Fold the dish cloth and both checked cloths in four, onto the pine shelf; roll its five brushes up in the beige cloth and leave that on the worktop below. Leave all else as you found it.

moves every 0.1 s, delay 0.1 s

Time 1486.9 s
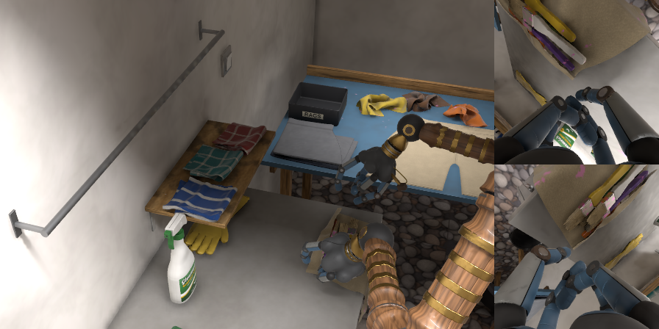C536 R580806627444582494419446522051t500471682i474500614m500542679r510500655e711746581 L548810549462581545578554469033t500511676i475500613m500458679r515500652e571729416

hold
hold
Rt500502499
Rt500503497
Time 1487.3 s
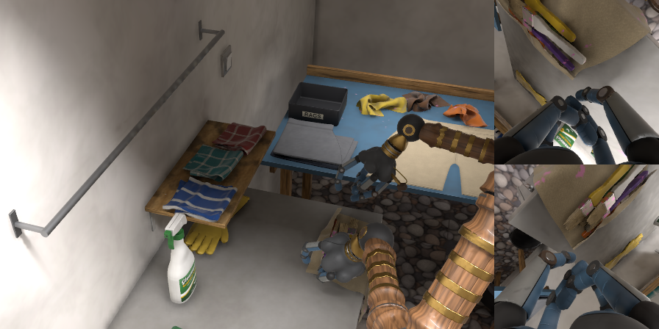C536 R580806627444582494419446522037t500485679i475500613m500542679r514500652e711746581 L548810549462581545578554469033t500511676i475500613m500458679r515500652e571729416

hold
Rt500503497
Rt500503498
L502499501499502500500
R500500499500499499500t500501499 L503500501498504501500
L503500502498504501500
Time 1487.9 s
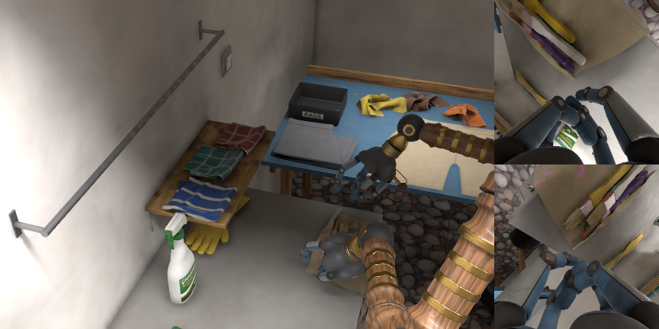C536 R580806627444582494419446522032t500490675i475500613m500542679r514500652e711746581 L549810550463581545578554467033t500511676i475500613m500458679r515500652e571729417

R500501499501498499500 L503501503498505501500
R500503498501498499500 L504502504497506502500
R499504497501498499500 L504502504497506502500
R498505496501498499500 L504503505497507501500
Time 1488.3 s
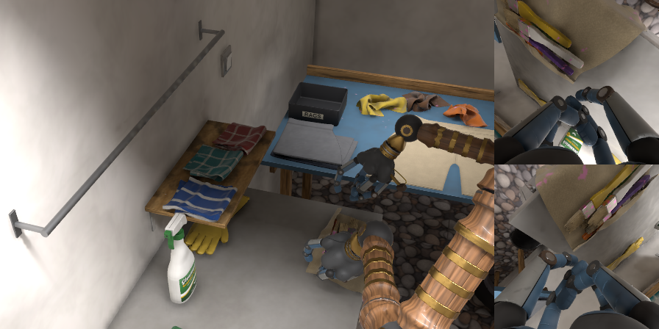C536 R579808626446584493417448520032t500490675i475500613m500542679r514500652e710746582 L550811551464582545573554459033t500511676i475500613m500458679r515500652e567727419

R497505496500498499500 L503505506496507501500
R497507495500498498500 L503506506496507502500
R497508495501498498500 L503506506496507502500
R498509495 L503506506497507502500
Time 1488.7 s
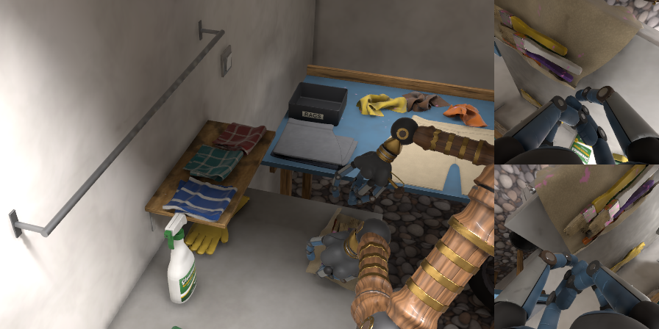C536 R577811625448585492415450516032t500490675i475500613m500542679r514500652e708747583 L551813554467584544567553448033t500511676i475500613m500458679r515500652e562726423

R498509495501499499500 L503507506497506502500
R497510495 L502509505498504501500
R497512496 L502510505
R497513497 L502510505
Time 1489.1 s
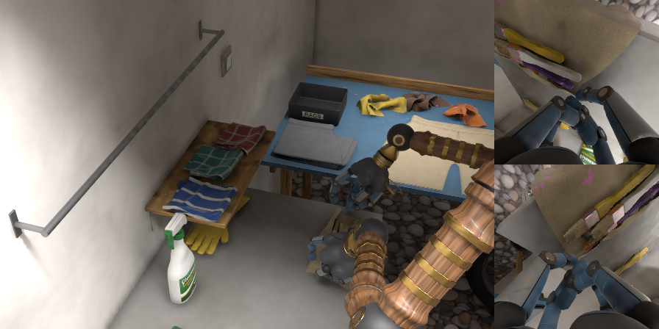C536 R576816623449586492414450515032t500490675i475500613m500542679r514500652e706748583 L552817557469585543561552441033t500511676i475500613m500458679r515500652e559726428

R497511497 L502508504
R499506498
L501501500
R501500499
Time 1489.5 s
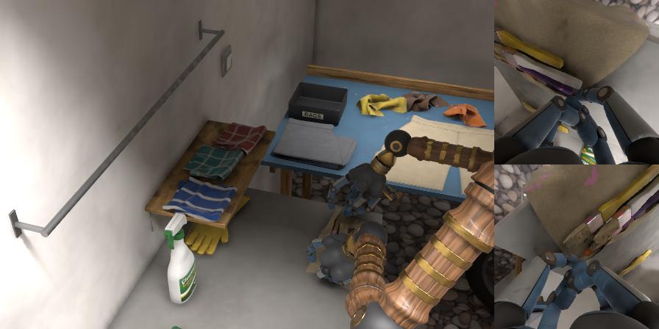C536 R575820622449586492414450515032t500490675i475500613m500542679r514500652e705748583 L552820558469585543561552441033t500511676i475500613m500458679r515500652e560728430

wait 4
R500499499
hold
hold
hold
Lm500492499
hold
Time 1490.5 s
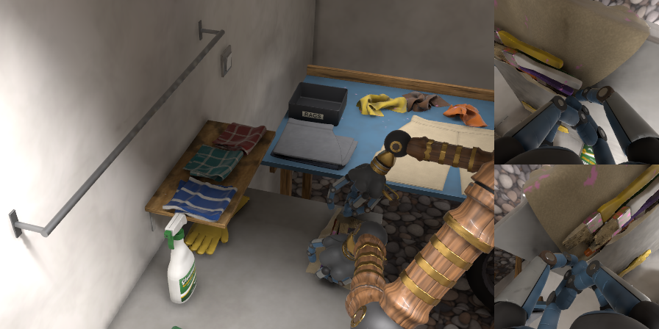C536 R574820622449586492414450515032t500490675i475500613m500542679r514500652e704748583 L552820558469585543562552441033t500511676i475500613m500458679r515500652e560728430

Lm500492500
Lm500490500
Lm500490500
Lm500491500
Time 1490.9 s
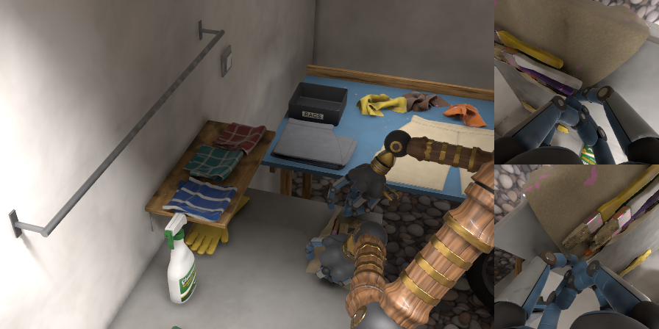C536 R574820622449586492414450515032t500490675i475500613m500542679r514500652e704748583 L552820558469585543562552441044t500511676i475500613m500447679r515500652e560728430

hold
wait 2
R500500500 L500499500
R499500500 L499500501
R498500500 L497500502
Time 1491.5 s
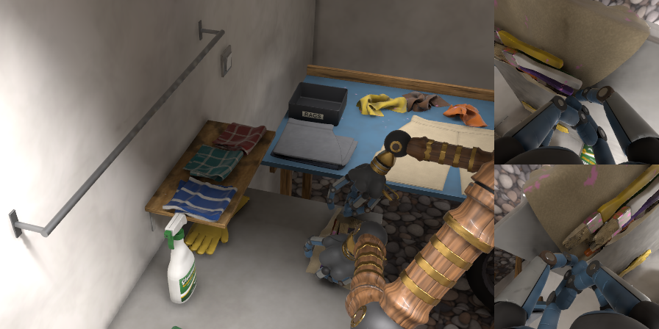C536 R574820622449586492414450515032t500490675i475500613m500542679r514500652e704748583 L552820558469585543562552441051t500511676i475500613m500440679r515500652e560728430

R498500500 L497500503
R498500501 L496500503
R497500501 L496499503
R496500500 L496499503
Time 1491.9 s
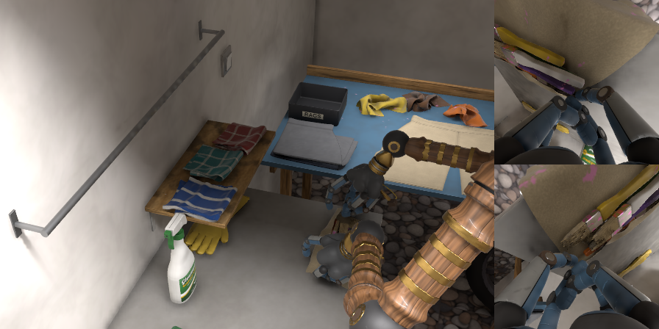C536 R573820622449586492414450515032t500490675i475500613m500542679r514500652e703749583 L550821560469585543562552441051t500511676i475500613m500440679r515500652e560728431

R496499500 L495499503
R497499500 L495499503e494497505
R497499500 L495498503
R497499500 L496498503
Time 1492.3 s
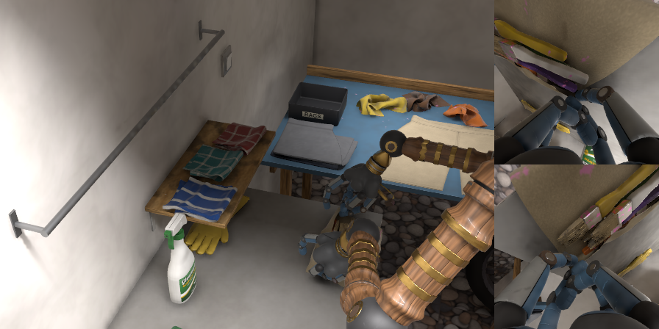C536 R571820622449586492414450515032t500490675i475500613m500542679r514500652e701749583 L548820561469585543562552441051t500511676i475500613m500440679r515500652e558727433

R497498501 L497498503
R498498501 L497497502
R498497500 L498497502
R498497500 L499497502
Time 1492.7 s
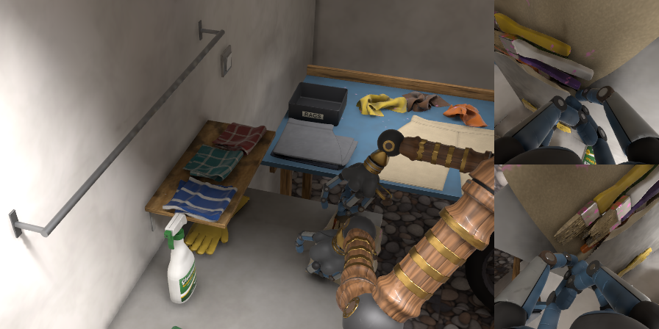C536 R569820623449586492414450515032t500490675i475500613m500542679r514500652e699750584 L546820563469585543562552441051t500511676i475500613m500440679r515500652e557727434

R498498501 L499497502
L500497501
hold
R501499499
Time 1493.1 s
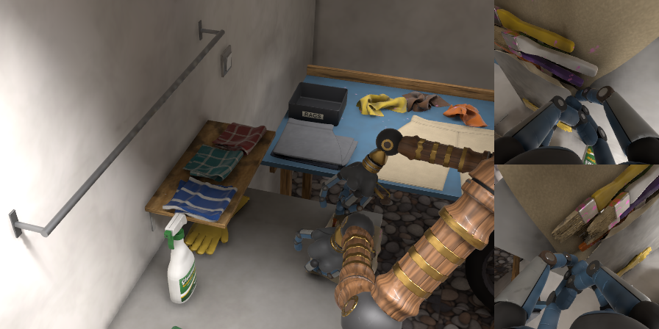C536 R568819623449586492414450515032t500490675i475500613m500542679r514500652e698750584 L545819564469585543562552441051t500511676i475500613m500440679r515500652e556726435

hold
R501499499500499499500
R500500500499499496500 L500501500499500497500
R500502501498499493500 L500502502498501495500
R499503501498499492500 L499501503498501494500
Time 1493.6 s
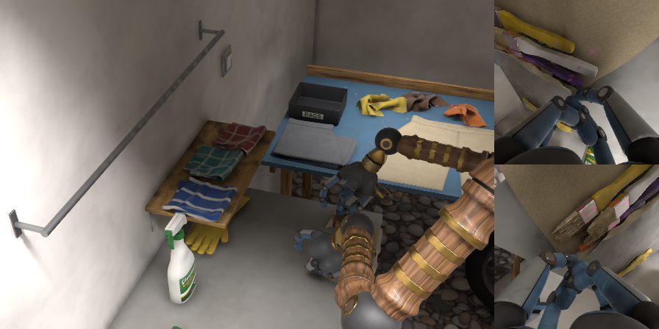C536 R569819623450586491414452514032t500490675i475500613m500542679r514500652e696751584 L545819564470585543562552441051t500511676i475500613m500440679r515500652e556726435

R498502500498498492500 L499500503498501494500
R499501500498498491500 L500501503497501494500
R500501500498499492500 L500501502498500494500
R500500499499500495500 L501500501499500496500
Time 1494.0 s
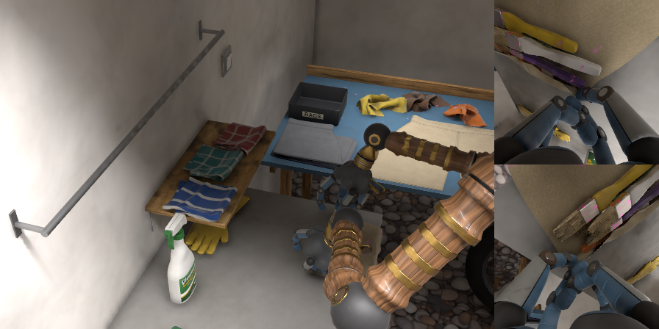C536 R568821624461591487408463514032t500490675i475500613m500542679r514500652e687753585 L545820565478589540565544438051t500510676i475500613m500440679r515500652e551723439

hold
hold
hold
hold
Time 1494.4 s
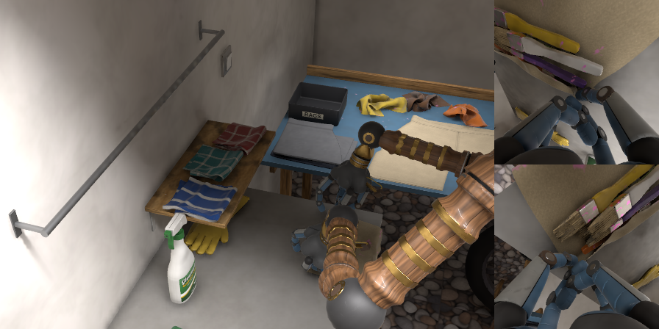C536 R568821623467593486406469514032t500490675i475500613m500542679r514500652e684754585 L545820566482591539567540438051t500510676i475500613m500440679r515500652e550723440

hold
hold
L500499499
L500499499
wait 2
L502500499
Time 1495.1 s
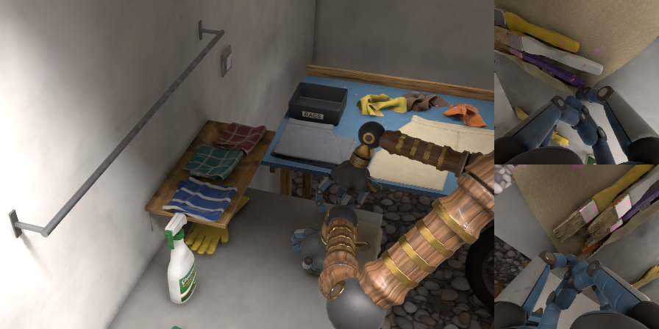C536 R568821623467593486406469514032t500490675i475500613m500542679r514500652e684754585 L545820565482591539567540438051t500510676i475500613m500440679r515500652e550722440

L502501498
L503501498
hold
hold
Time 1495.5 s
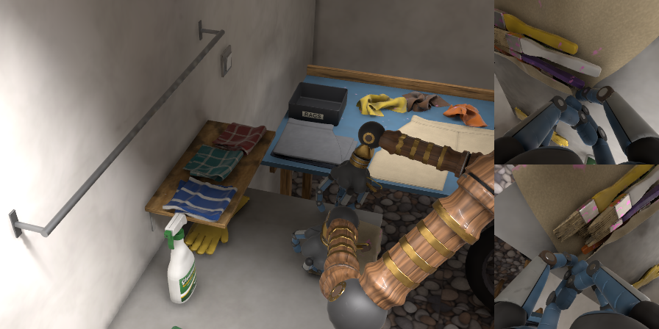C536 R568821623467593486406469514032t500490675i475500613m500542679r514500652e684754585 L545821565482591539567540438051t500510676i475500613m500440679r515500652e550723440

hold
Lt500493498m500506502
hold
Lt500494499
Lt500498500m500506502
Lm500506501
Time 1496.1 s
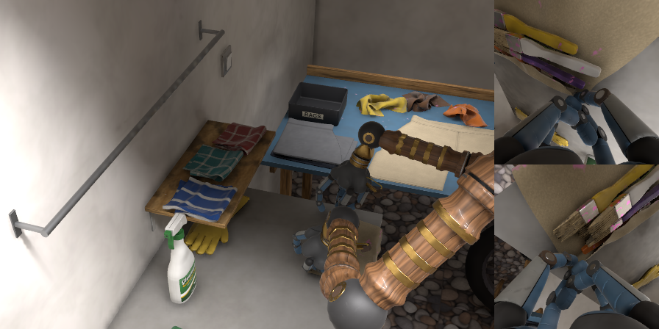C536 R568821623467593486406469514032t500490675i475500613m500542679r514500652e684754585 L545821565482591539567540438041t500504674i475500613m500445680r515500652e551723440

Lm500506501
Lm500506501
Lm500506501
Lm500506501
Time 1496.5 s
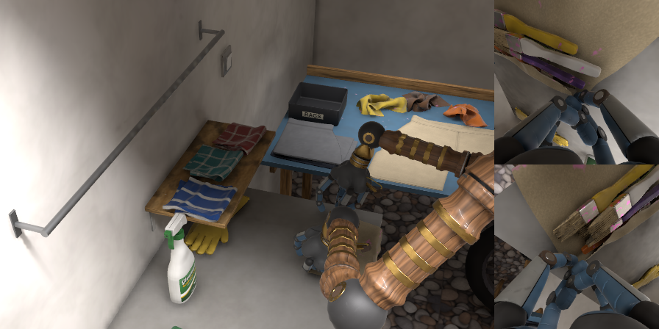C536 R568821623467593486406469514032t500490675i475500613m500542679r514500652e684754585 L545821565482591539567540438033t500504674i475500613m500451682r515500652e551723440

Lm500506501
Lm500506501
Lm500506501
Rt500506499m500494501 Lm500506501
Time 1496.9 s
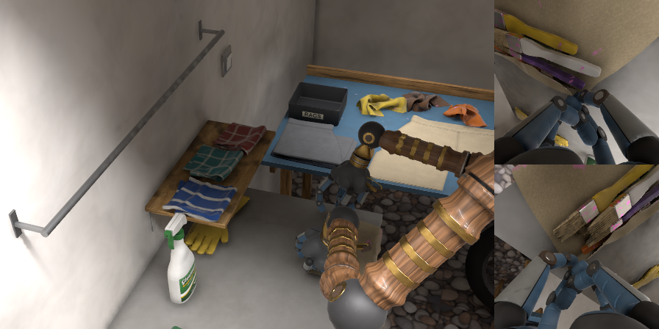C536 R568821623467593486406469514032t500490675i475500613m500542679r514500652e684754585 L545821565482591539567540438027t500504674i475500613m500457683r515500652e551723440

Lm500506501
Rt500505500m500494501 Lm500507500
Rm500494501 Lm500509499
Rm500494501 Lm500510498
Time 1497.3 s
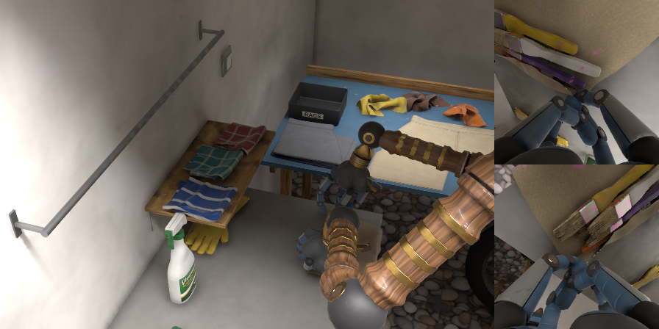C536 R568821623467593486406469514021t500496674i475500613m500537680r514500652e684754585 L545821565482591539567540438019t500504674i475500613m500465685r515500652e551723440

Rm500494501 Lm500510497
Rm500494501 Lm500511497
Rm500494500 Lm500510497
Rt500501499m500494500 Lm500510497
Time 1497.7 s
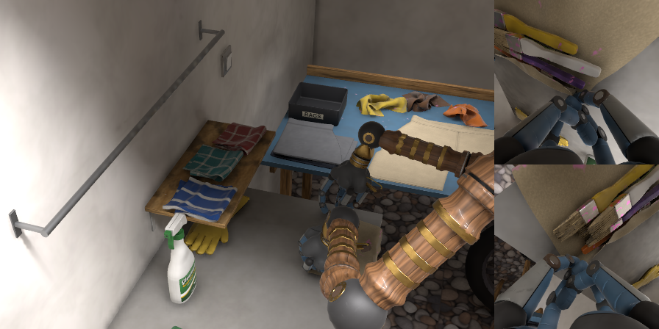C536 R568821623467593486406469514015t500496675i475500613m500531682r514500652e684754585 L545821565482591539567540438008t500504674i475500613m500476682r515500652e551723440

Rm500494500 Lm500510496
Rm500493500 Lm500510496
Rm500492498 Lm500510496
Rm500490497 Lm500510495
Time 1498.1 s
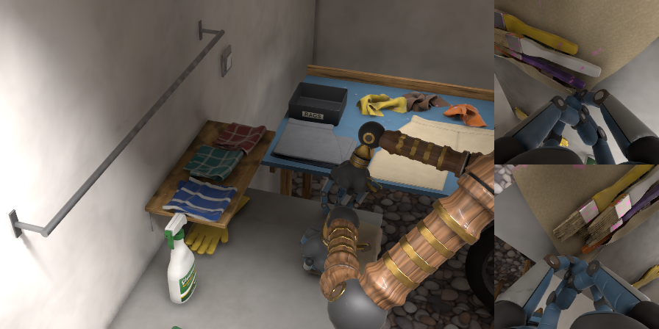C536 R568821623467593486406469514007t500497674i475500613m500524682r514500652e684754585 L545821565482591539567540438000t500504674i475500613m500486679r515500652e551723440

Rm500489496 Lm500510495
Rm500490496
Rm500490496
Rm500489495
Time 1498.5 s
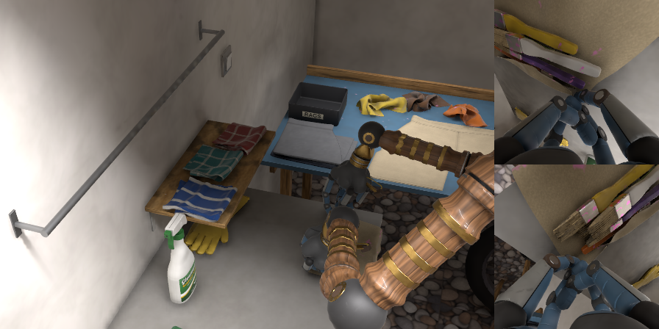C536 R568821623467593486406469514000t500497674i475500613m500515680r514500652e684754585 L545821565482591539567540438000t500505675i475500613m500489678r515500652e551723440

hold
Rm500489495
hold
hold
Rm500490494
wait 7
R500498500 L499497499
R498496501 L497495500
R497495501 L496494500
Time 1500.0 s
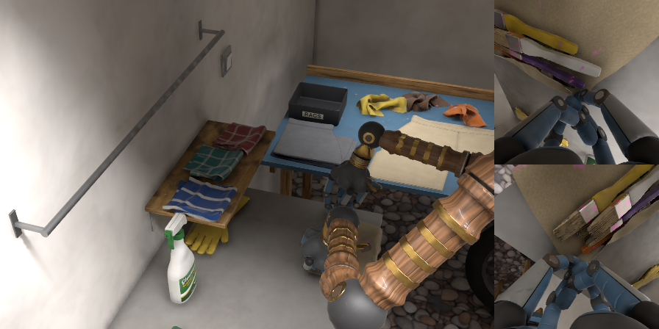C536 R568821623467593486406469514000t500495675i475500613m500513680r514500652e684754585 L545820565482591539567540438000t500505675i475500613m500489678r515500652e550723440

R497495500 L496494500
R497496500 L496495500500499499500
R497496501 L496496501500498499500
R497497501 L495497501500498498500
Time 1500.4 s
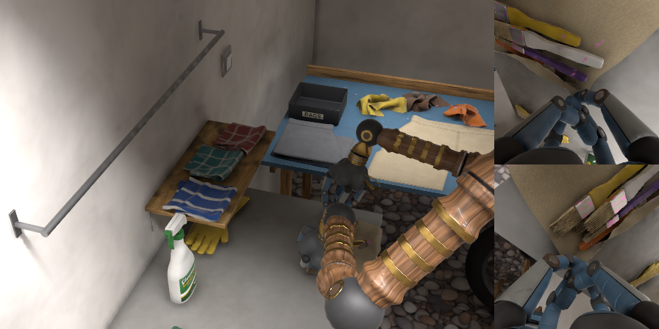C536 R566819624467593486406469514000t500495675i475500613m500513680r514500652e682754585 L543818565482591538568540438000t500505675i475500613m500489678r515500652e549721440

R496498501 L496498501501497498500
R496498501 L496498501501496498500
R497498500 L496498500500496498500e497498502
R498499500 L496498500500497498500e497497502
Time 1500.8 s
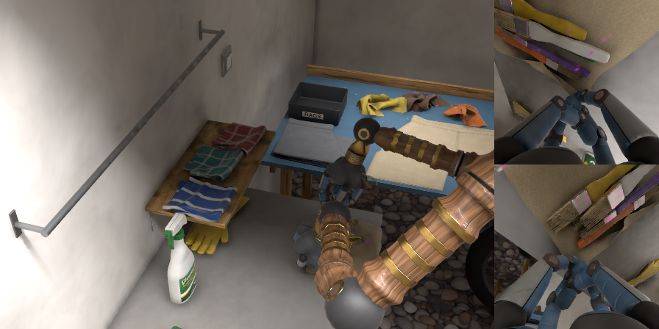C536 R564818625467593486406469514000t500495675i475500613m500513680r514500652e680754585 L540817566483591538572538442000t500505675i475500613m500489678r515500652e549722440

R499499500 L497498500500497498500e499500501
R499499500 L499499500501497498500e500501501
R499499501 L500499500501498498500
L500499500500498499500
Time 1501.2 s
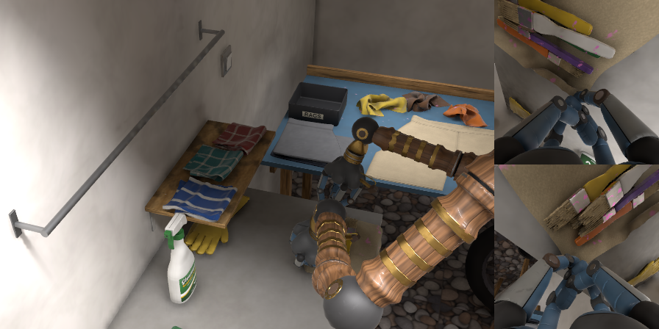C536 R563818625467593486406469514000t500495675i475500613m500513680r514500652e678755585 L539817566485591538576535446000t500505675i475500613m500489678r515500652e549721440

R500499500 L500499500500498499500
hold
hold
hold
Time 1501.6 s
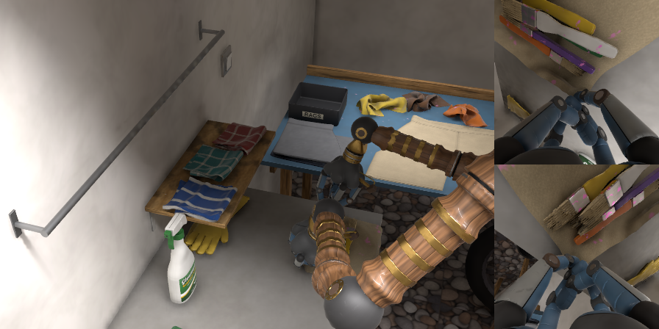C536 R563818625467593486406469514000t500495675i475500613m500513679r514500652e678755585 L538817566485592538578534447000t500505675i475500613m500489678r515500652e549722440

hold
R499500500 L499500500
R498500500500500501500 L498500500501499501500
R496500500500501501500 L497500500501498501500
R496500500500502501500 L497500500501497500500
R495499501500502502500 L496501500501497500500
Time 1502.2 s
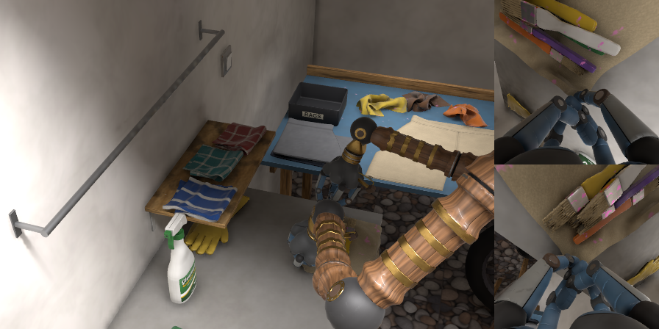C536 R562818625466593486406468514000t500495675i475500613m500513679r514500652e677755585 L538817566484591538578535449000t500505675i475500613m500489678r515500652e550722440

R494499501500502502500 L495501500501497501500
R493500501500502502500 L494501501501497501500
R493500501500502502500 L494501501501497501500
R492500501500502502500 L494501501502497501500
